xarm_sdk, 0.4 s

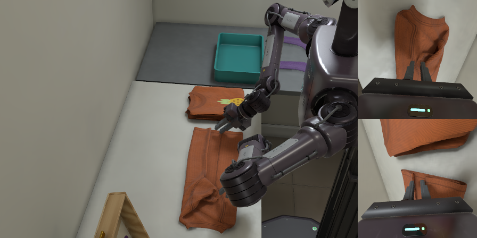R 397 -186 37, 67 0 -75, -75 -1 -67, 16. L 347 144 48, 52 0 -85, 85 2 52, 16. Base. Camera 328 1131 1245, 13 -74 -66, -99 -17 -1
right.set_servo_cartesian([397.3, -185.9, 37.4, -138.2, -0.5, -89.4])
right.set_gripper_position(121)
left.set_servo_cartesian([347.1, 144.4, 48.2, 148.4, 0.7, 91.2])
left.set_gripper_position(123)
base.move(0.0, 0.0, 0.0)

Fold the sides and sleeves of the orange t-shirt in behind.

right.set_servo_cartesian([394.1, -187.8, 57.7, -145.8, -0.2, -89.1])
right.set_gripper_position(211)
left.set_servo_cartesian([347.9, 148.0, 67.2, 152.9, 0.4, 91.2])
left.set_gripper_position(216)
base.move(0.0, 0.1, 0.0)
